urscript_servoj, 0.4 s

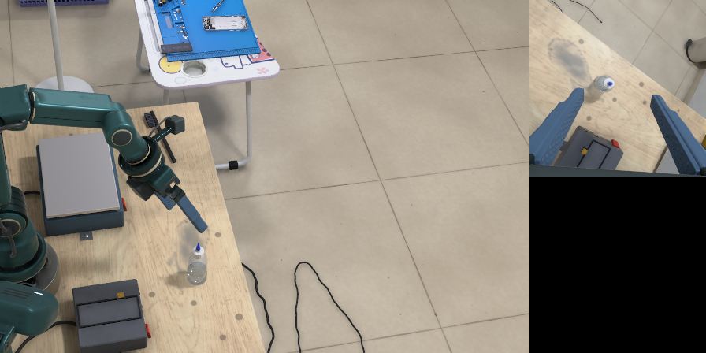R joints -3 -6 114 -7 47 156, 294 -46 195, 44 -7 -90, 44 -85 28, 80. Camera 105 -969 1383, 22 62 -75, 97 -24 9
servoj([-0.0488, -0.1132, 1.9844, -0.1208, 0.8230, 2.7218])
rq_move(0)

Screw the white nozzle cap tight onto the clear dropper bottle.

halt
